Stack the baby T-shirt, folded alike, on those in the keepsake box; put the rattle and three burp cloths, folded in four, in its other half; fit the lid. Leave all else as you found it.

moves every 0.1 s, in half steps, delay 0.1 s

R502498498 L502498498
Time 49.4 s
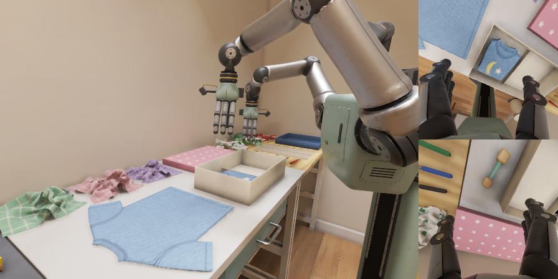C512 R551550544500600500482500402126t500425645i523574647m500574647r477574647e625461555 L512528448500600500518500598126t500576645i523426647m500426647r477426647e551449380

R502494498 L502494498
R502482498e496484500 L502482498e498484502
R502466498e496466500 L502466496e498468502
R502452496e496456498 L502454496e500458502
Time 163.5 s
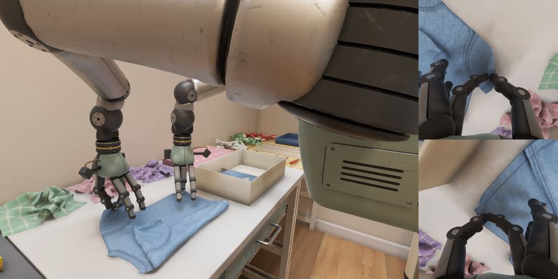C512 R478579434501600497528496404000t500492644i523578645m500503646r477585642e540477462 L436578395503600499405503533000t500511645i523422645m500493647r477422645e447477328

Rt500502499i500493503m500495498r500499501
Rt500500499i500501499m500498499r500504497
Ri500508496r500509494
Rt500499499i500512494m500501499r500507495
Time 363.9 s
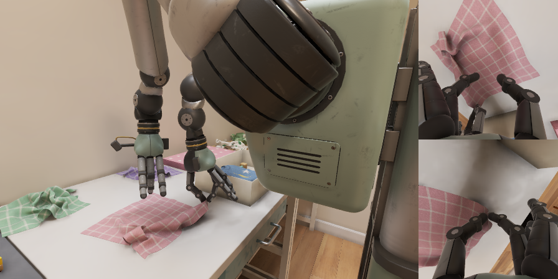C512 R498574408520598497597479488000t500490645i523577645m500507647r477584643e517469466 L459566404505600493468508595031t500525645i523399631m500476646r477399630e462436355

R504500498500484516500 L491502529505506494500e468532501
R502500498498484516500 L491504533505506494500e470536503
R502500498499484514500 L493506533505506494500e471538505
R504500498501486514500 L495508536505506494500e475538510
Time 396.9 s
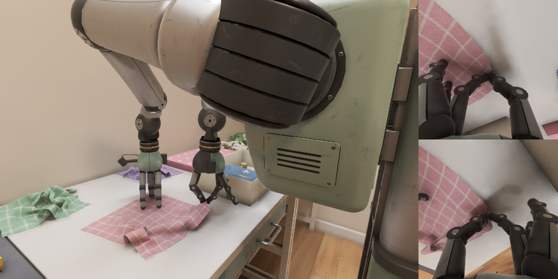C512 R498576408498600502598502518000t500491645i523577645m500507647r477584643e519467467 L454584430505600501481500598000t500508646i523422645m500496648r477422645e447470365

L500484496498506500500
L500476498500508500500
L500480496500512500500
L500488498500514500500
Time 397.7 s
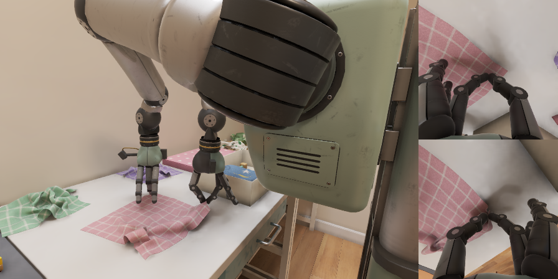C512 R498576409498600502598502518000t500491645i523577645m500507647r477584643e519467467 L454580429504600499497501600000t500508646i523421644m500494648r477421645e449466365

L500494498500516502500t500495498i500485491m500506497r500484490
L500496498502514502500t500496499i500491494m500505498e500504502
L500496498502514500500t500496498i500495495m500506497r500495496
L500496496500514500500m500505498e496508500
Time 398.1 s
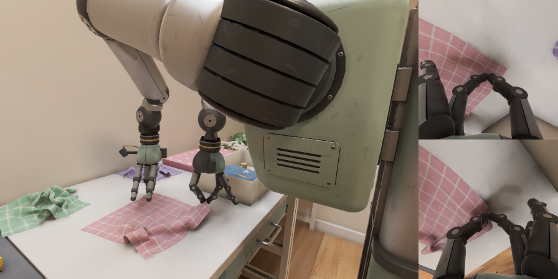C512 R498576409498600502598502518000t500491645i523577645m500507647r477584643e519467467 L454579429503600499509500600000t500507646i523404635m500493648r477404634e450465365

L500494496500514502500
L500496498500514502500
L500496498500516500500i500496497m500506497r500500501
L500496498500516500500r500501501
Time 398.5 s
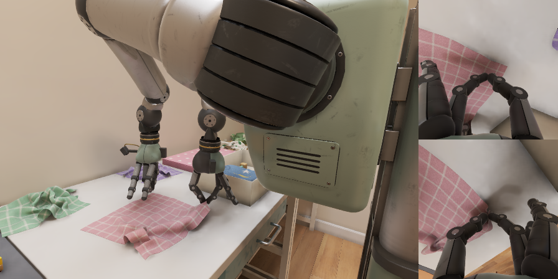C512 R498576408498600502598502518000t500491645i523577645m500507647r477584643e519467467 L453578429503600499521501598000t500507645i523404635m500493648r477402633e450464365

L500496498500514502500i500497497r500502502
L500498498502514502500i500499499r500503502
L500498498502514500500i500501500r500503502
L500496498500514500500t500497498i500504503e498504500
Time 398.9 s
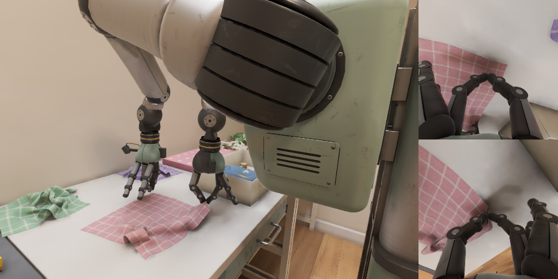C512 R498576409498600502598502518000t500491645i523577645m500507647r477584643e519467467 L453578429502600499531500595000t500507645i523402633m500493647r477405635e451464365

L500496498500516502500i500505504r500503502
L500498498500516502500i500505504e496508500
L500498498500514502500r500503502
L500498498500514500500i500502501
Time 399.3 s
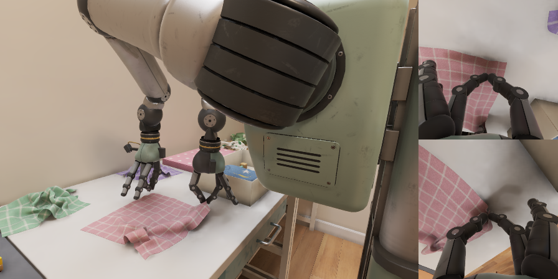C512 R498576409498600502598502518000t500491645i523577645m500507647r477584643e519467467 L453577429501600499542501591000t500507645i523407637m500494647r477407637e450464365

L500498496502512500500
L502498498502510502500t500497498i500501500
L502498498500508502500
L500498498500506500500m500505498
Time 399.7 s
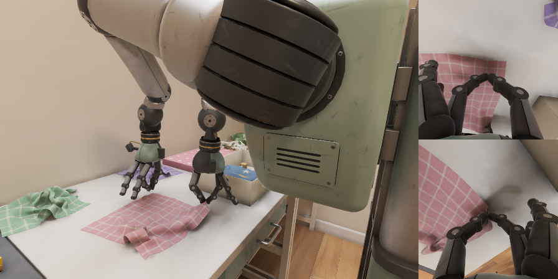C512 R498576408498600502598502518000t500491645i523577645m500507647r477584643e519467467 L453577429500600499550501587000t500508645i523409638m500494647r477409638e450463365

L500498498t500497499
Lt500498499
hold
Lm500504498
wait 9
L502500500t500499498m500503498
L502500500500502500500t500506500i500496498m500495500r500496498
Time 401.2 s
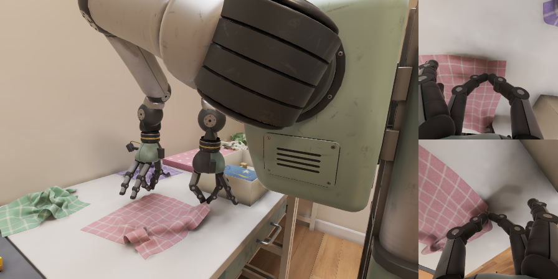C512 R498576408498600502598502518000t500491645i523577645m500507647r477584643e519467467 L453577429500600499551501586000t500508644i523409638m500494647r477409638e451463365

L502502502t500516501i500491494m500484501r500491494
L502504504500504500500t500521501i500490492m500478501r500490492
L504504504i500493494m500483500r500494495
L504506504500504500500t500509500e498516504
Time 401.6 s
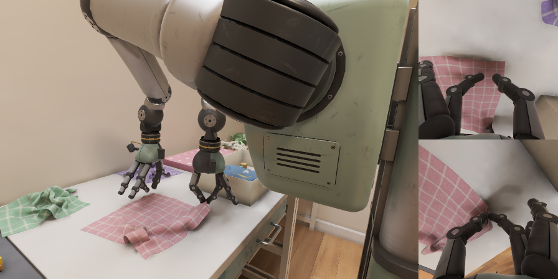C512 R498576408498600502598502518000t500491645i523577645m500507647r477584643e519467467 L453578430500600499553501585028t500523645i523401632m500478647r477401632e451464367

L502506502502506500500m500497500r500497497e494520503
L500508500m500500499e494518501
L500506498t500500499m500501500e496516504
L502508498t500499500r500497497
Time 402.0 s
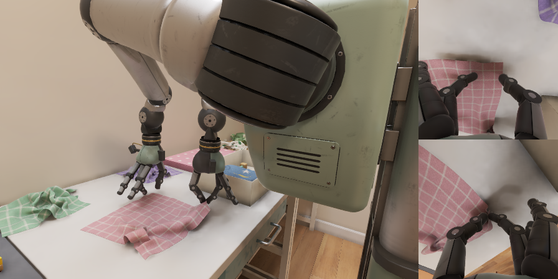C512 R498576409498600502598502518000t500491645i523577645m500507647r477584643e519467467 L453580431500600500556500583039t500529645i523398629m500473647r477399631e450467367

L502508498t500499500
L502510498m500501500
L500508498t500499500
L500506498m500501500
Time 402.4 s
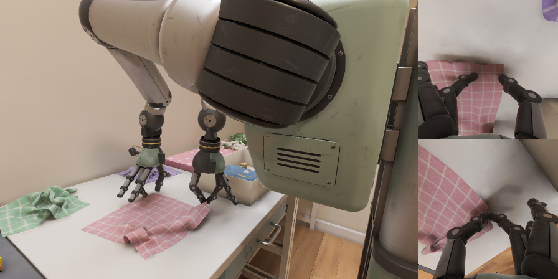C512 R498576409498600502598502518000t500491645i523577645m500507647r477584643e519467467 L453582431500600500556500583037t500528645i523398629m500474647r477400631e450469367

L500504498
L502504498
hold
hold
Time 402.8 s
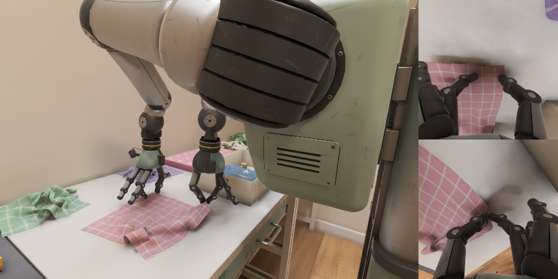C512 R498576408498600502598502518000t500491645i523577645m500507647r477584643e519467467 L453583431500600500556500583036t500528645i523398629m500474647r477400631e450470367

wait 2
L500500496
L500504498
L500506498
L500506498
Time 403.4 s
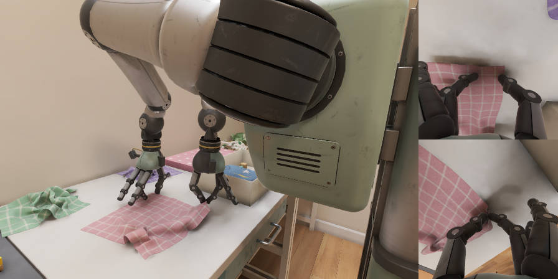C512 R498576408498600502598502518000t500491645i523577645m500507647r477584643e519467467 L453584431500600500556500583036t500528645i523398629m500474647r477400631e450470368

L500506498
hold
hold
hold
hold
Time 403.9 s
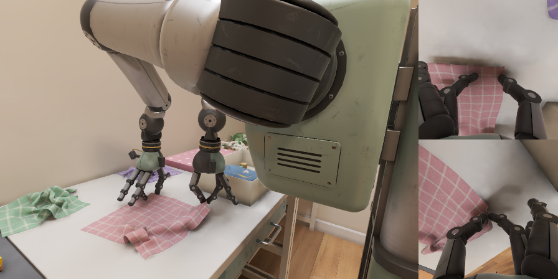C512 R498576408498600502598502518000t500491645i523577645m500507647r477584643e519467467 L453585431500600500556500583035t500527645i523398629m500474646r477400631e450470368

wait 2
Lt500499500m500501500r500497498
Lt500496500m500504500
Lm500505500
Lt500496500
Lt500496500m500504500
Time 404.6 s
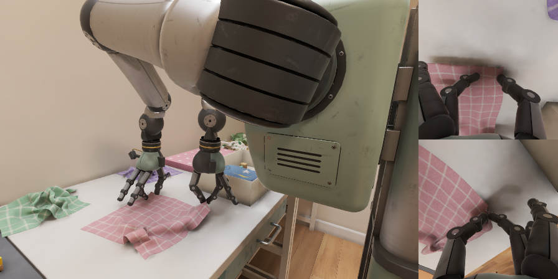C512 R498576408498600502598502518000t500491645i523577645m500507647r477584643e519467467 L453585431500600500556500583029t500525645i523398629m500478646r477398629e450471368

Lt500496500m500504500
Lm500504500
Lt500496501m500504501
L500506496m500504501
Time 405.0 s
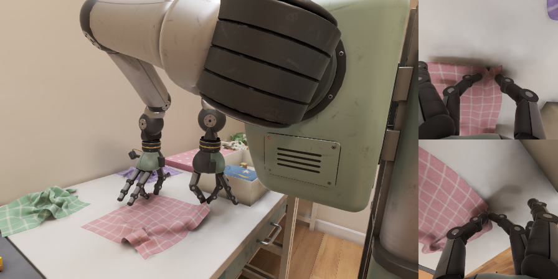C512 R498576408498600502598502518000t500491645i523577645m500507647r477584643e519467467 L453585431500600500556500583020t500521644i523398629m500483646r477397629e450471368

Lt500496501m500504501
Lt500496500m500505500
L500506496t500495500m500505500
Lt500495500m500505500
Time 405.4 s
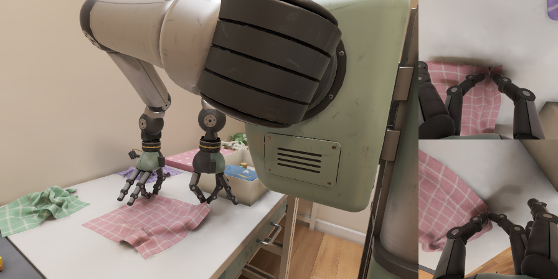C512 R498576408498600502598502518000t500491645i523577645m500507647r477584643e519467467 L453585431500600500556500583012t500517645i523398629m500487646r477397629e450471368

Lm500505500
Lt500496500m500504500
Lt500496500m500505500
Lt500501500
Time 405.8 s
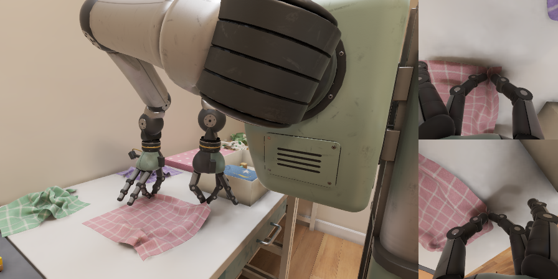C512 R498576408498600502598502518000t500491645i523577645m500507647r477584643e519467467 L453584431500600500556500583004t500513645i523398629m500491647r477397629e450470368

L502506496t500498499m500504498
Lt500492497i500503503m500512494r500504503
Lt500486495i500506505m500519490r500506505
Lt500485494m500522489r500506505
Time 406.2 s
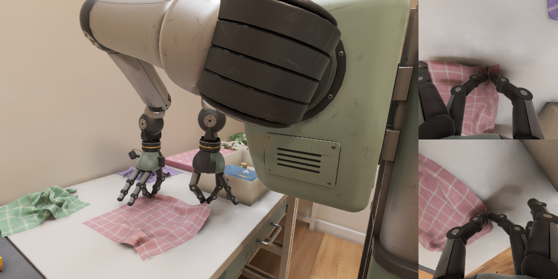C512 R498576408498600502598502518000t500491645i523577645m500507647r477584643e519467467 L453585431500600500556500583002t500513644i523399631m500493646r477400631e450470368

Li500506505r500506505
Li500506505m500521489r500506505
Li500507505r500507505
Lr500507504
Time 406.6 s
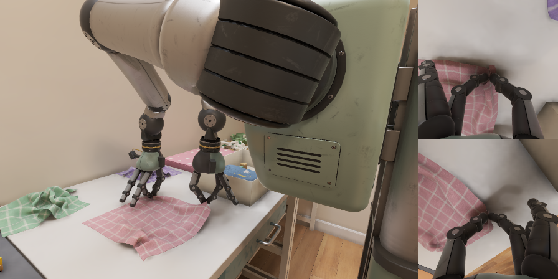C512 R498575408498600502598502518000t500491645i523577645m500507647r477584643e519467467 L453585431500600500556500583000t500511644i523408638m500494646r477408638e450470368

Lr500507504
Li500505503r500507504
Li500505503r500507504
Li500505503r500507503
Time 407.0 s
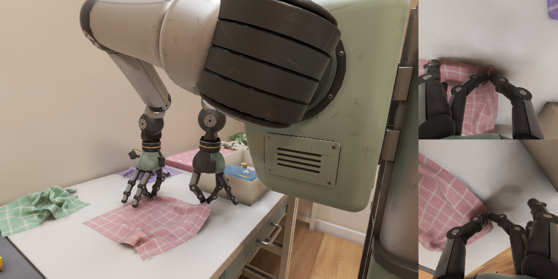C512 R498575408498600502598502518000t500491645i523577645m500507647r477584643e519467467 L453585431500600500556500583000t500511644i523413641m500494646r477415642e450470368

L500506496
Li500503501r500503501
hold
Li500502501r500501501
Li500504502
hold
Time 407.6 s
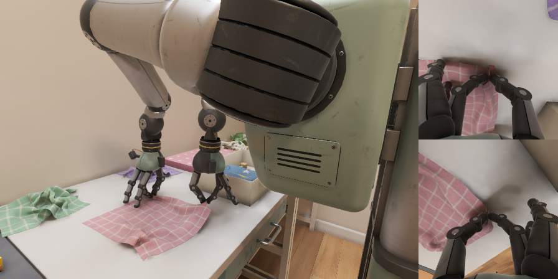C512 R498575408498600502598502518000t500491645i523577645m500507647r477584643e519467467 L453585431500600500556500583000t500511644i523418644m500494646r477422645e450471368

Li500502501
Li500501500
Li500501500
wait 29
L500504496
R500496498 L500496496
R500492496500498500500 L500488498
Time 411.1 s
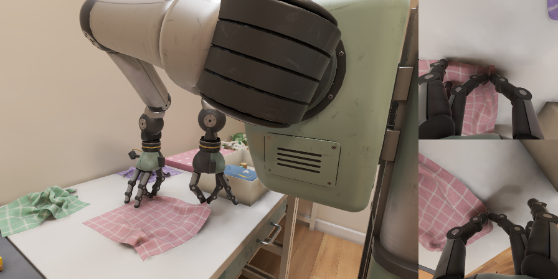C512 R498576408498600502598502518000t500491645i523577645m500507647r477584643e519467467 L453585431500600500556500583000t500511644i523422645m500494646r477422645e450470368

R498488496 L500472500498500500500
R499482494500498502500 L500460498
R499476494500496502500 L500450500
R497470494e509474495 L500444502498502498500
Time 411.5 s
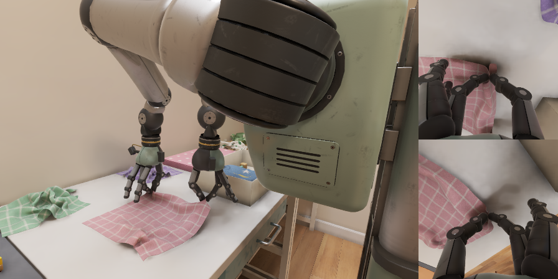C512 R498573408497600502598503520000t500491645i523577645m500507647r477584643e519465467 L453579431500600499556501583000t500511644i523422645m500494646r477422645e450467367

R495462491500496500500 L496442502
R495458491 L496442500498500498500
R495452491502496500500 L494440501
R495448491502494500500 L494440503498500498500
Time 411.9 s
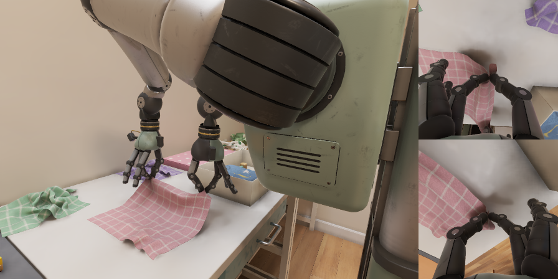C512 R496565407497600502597503522000t500491645i523577645m500507647r477584643e521459466 L452567432501600498556501583000t500511644i523422645m500494646r477422645e452460365

R493444491 L494442503
R493442493500496498500 L494444501498500498500
R492442495500494498500 L496442502
R494444495 L496442504500500498500
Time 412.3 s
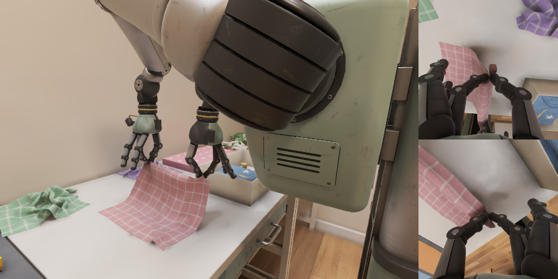C512 R495551405497600502596502527000t500491645i523577645m500507647r477584643e527450464 L450553433503600497556501583000t500511644i523422645m500494646r477422645e455452363

R496444498500498500500e528466497 L496442504
R496444500 L498442504
R496442500 L500442504
R496444500 L500442504
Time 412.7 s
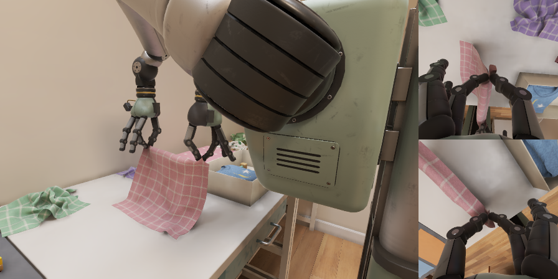C512 R494540405497600502596503528000t500491645i523577645m500507647r477584643e532444464 L449542434504600497556500583000t500511644i523422645m500494646r477422645e458448362

R496442502 L500444504
R498444502e533462487 L500444504
R498450500e538454480 L500450504
R498456500 L500456502
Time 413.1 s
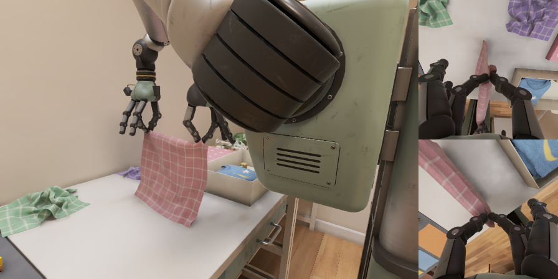C512 R493528406497600502596503528000t500491645i523577645m500507647r477584643e538437462 L449529436504600497556501583000t500511644i523422645m500494646r477422645e463442363

R500466500 L502468500
R500476500 L500478500
hold
R500498498
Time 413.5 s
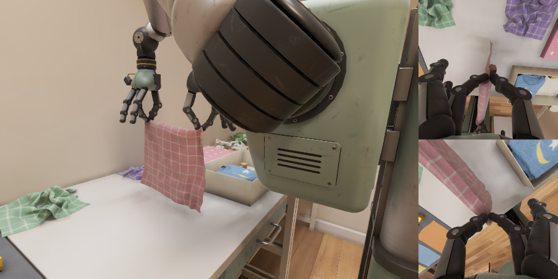C512 R492520407497600502596503528000t500491645i523577645m500507647r477584643e543432460 L449522437503600497556501583000t500511644i523422645m500494646r477422645e467439363

hold
L502498498
hold
hold
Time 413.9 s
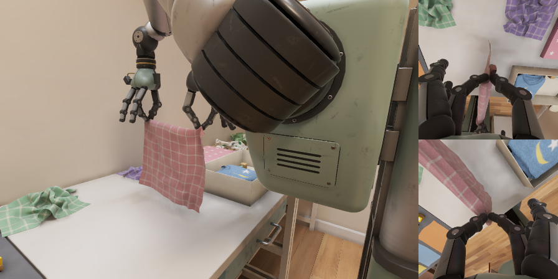C512 R492520407497600502596503528000t500491645i523577645m500507647r477584643e543432460 L449522437504600497556501583000t500511644i523422645m500494646r477422645e468439363

hold
hold
hold
hold
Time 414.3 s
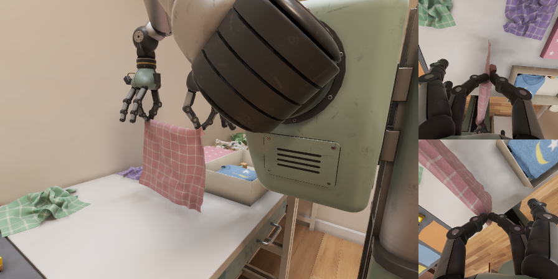C512 R492520407497600502596503528000t500491645i523577645m500507647r477584643e543432460 L449522437504600497556501583000t500511644i523422645m500494646r477422645e468439364

R500504498 L501504494
R500512496502502500500 L499512492
R499520492 L495520489500498498500
R493526487 L491526485
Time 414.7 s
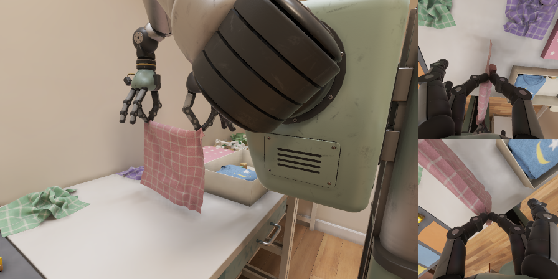C512 R492521407497600502596502528000t500491645i523577645m500507647r477584643e542432460 L449523436503600497556501583000t500511644i523422645m500494646r477422645e467440363

R488526481 L488526479
R484524474 L485524472
R481522466 L481522466
R479522464 L479520464
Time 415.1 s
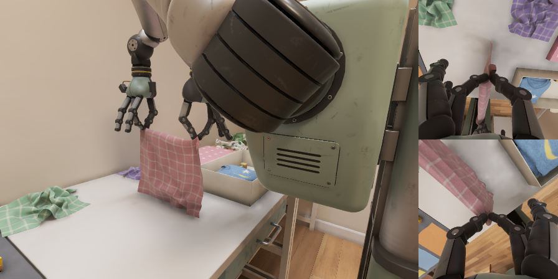C512 R490527403497600502596502527000t500491645i523577645m500507647r477584643e536435458 L446529432504600497555500583000t500511644i523422645m500494646r477422645e461441360

R479524466e462506474 L479522466
R481526470 L481526468
R483528470 L483528470
R485528472 L483528472
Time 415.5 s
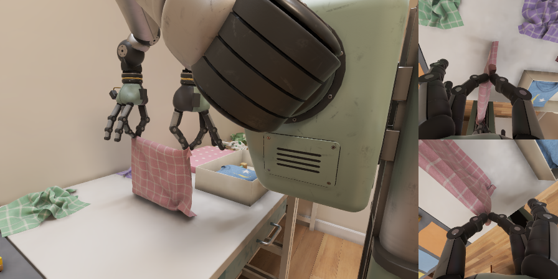C512 R485533396497600503596502527000t500491645i523577645m500507647r477584643e527436452 L441535425504600497556500583000t500512644i523422645m500494646r477422645e455442354

R485528472 L483528472
R485530472 L485530472
R484530474 L485530470
R485530472 L485530470
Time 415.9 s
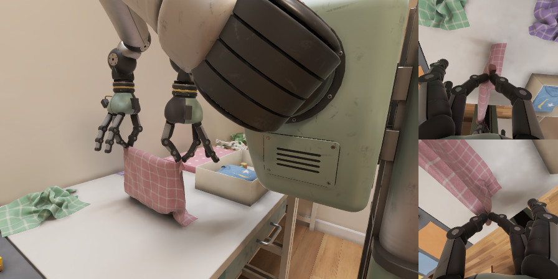C512 R480541389497600503596502527000t500491645i523577645m500507647r477584643e517441445 L437542419505600497556500583000t500512644i523422645m500494646r477422645e448445348

R485530472 L485528472
R485530472 L485528472
R485528472 L485528472
R485530472 L483530472
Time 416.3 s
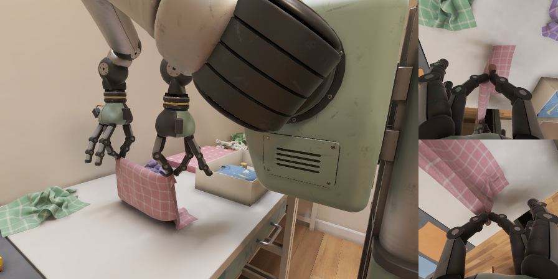C512 R477547384497600502596502527000t500491645i523577645m500507647r477584643e512444441 L433548413505600497556500583000t500512644i523422645m500494646r477422645e445447345

R484530474 L483530472
R484528474 L484528474e476528482
R486526477 L488524477e475530484
R488522481 L490520479e485520489
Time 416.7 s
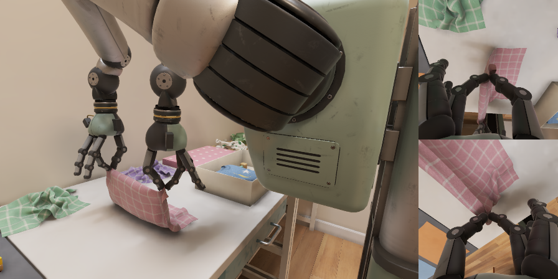C512 R472554377498600503596502527000t500491645i523577645m500507647r477584643e505450434 L429556407505600497555500583000t500512644i523422645m500494646r477422645e439453340

R493514485e490506483 L493514485
R497508490 L497510490
R500502496 L498504496
hold
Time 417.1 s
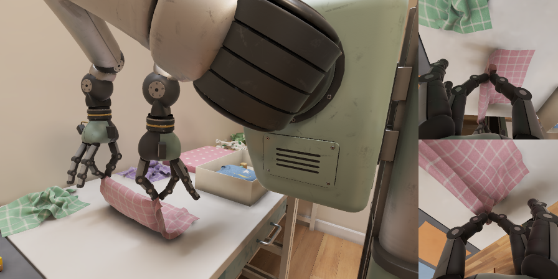C512 R470557375497600503596502527000t500491645i523577645m500507647r477584643e503451431 L427559404505600497555500583000t500512644i523422645m500494646r477422645e438454338

hold
hold
hold
hold
R504500500 L506496501
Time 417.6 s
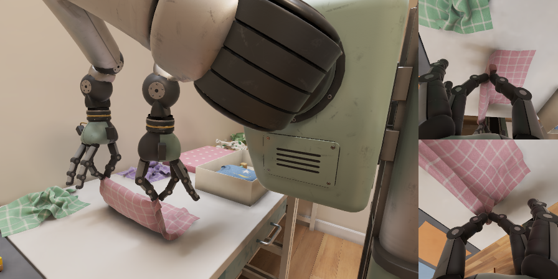C512 R470558375497600502596502527000t500491645i523577645m500507647r477584643e503451431 L427559404505600497555500583000t500512644i523422645m500494646r477422645e438454339

hold
R504498502
hold
hold
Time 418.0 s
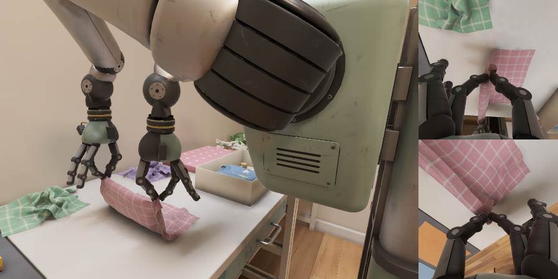C512 R471558375497600502596502527000t500491645i523577645m500507647r477584643e503451431 L427559404505600497555500583000t500512644i523422645m500494646r477422645e438454338

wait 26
R506502503 L504502504
R507504507 L507504509
R511508513 L511508515
R514510517 L514510519500502500500
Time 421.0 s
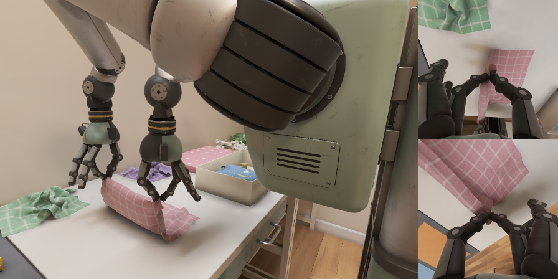C512 R472559376497600503596502527000t500491645i523577645m500507647r477584643e504451432 L428560406505600497555500583000t500512644i523422645m500494646r477422645e438455340

R516514522 L516514524
R518516524 L515516528
R518516526498500502500 L517518528500500502500
R520518526 L517518528
